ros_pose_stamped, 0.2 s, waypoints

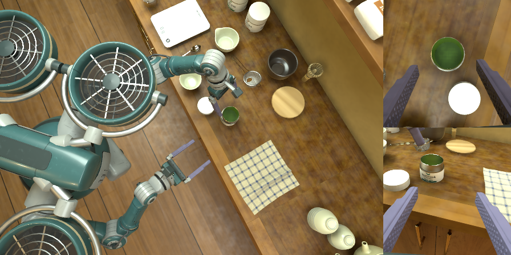R 418 158 971, 53 78 -34, 83 -56 0, 80. L 463 355 989, 37 -16 -91, -41 -91 0, 80. Camera 414 92 1835, -6 17 -98, 95 31 0
right_pose: {position: {x: 0.4182, y: 0.1580, z: 0.9705}, orientation: {x: -0.723, y: -0.385, z: -0.508, w: 0.269}}
right_gripper: {position: 0.0799}
left_pose: {position: {x: 0.4629, y: 0.3545, z: 0.9893}, orientation: {x: 0.957, y: -0.203, z: 0.204, w: 0.042}}
left_gripper: {position: 0.0800}

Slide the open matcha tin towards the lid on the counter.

right_pose: {position: {x: 0.4181, y: 0.1580, z: 0.9706}, orientation: {x: -0.723, y: -0.385, z: -0.507, w: 0.268}}
left_pose: {position: {x: 0.4625, y: 0.3544, z: 0.9915}, orientation: {x: 0.957, y: -0.203, z: 0.203, w: 0.042}}
